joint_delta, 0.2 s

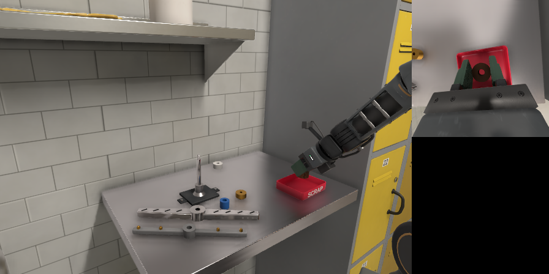R joints 45 -3 134 64 23 94, 395 -242 73, 66 -16 -74, -23 -97 0, 35. Torso joints 347. Base. Camera 128 520 400, 63 -72 -29, -75 -66 -1

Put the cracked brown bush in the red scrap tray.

R498510504529493469490 B500500500
